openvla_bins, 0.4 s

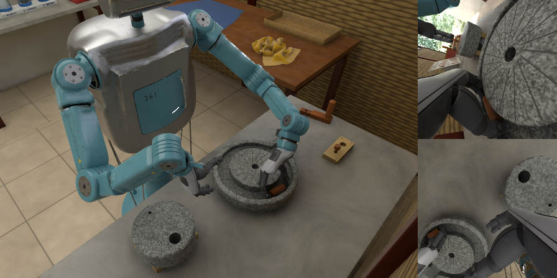R 14 102 855, 65 -13 75, -29 87 41, 88, tips 15 -4 125, 21 99 126, 4 99 125. L 222 163 993, 24 90 36, 85 -37 37, 67, tips 15 -6 124, 21 -88 126, 4 -88 126. Base. Camera 863, -1 -72 -69

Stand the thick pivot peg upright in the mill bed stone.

128 128 128 128 128 128 233 128 128 128 128 128 128 128 128 128 128 128 128 128 128 128 140 128 127 128 128 130 128 128 132 128 128 128 128
